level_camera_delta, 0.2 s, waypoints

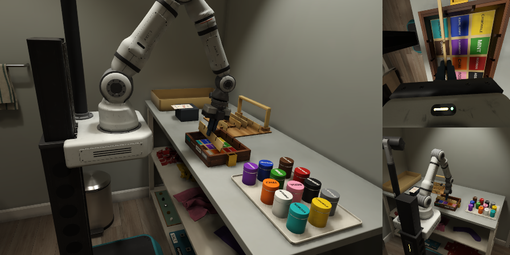R 98 408 1011, -20 98 -2, 91 19 37, 4. Base. Camera 497, 1 36 93, 100 -4 0

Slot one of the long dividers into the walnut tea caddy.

R501507498500500500496 B500500500
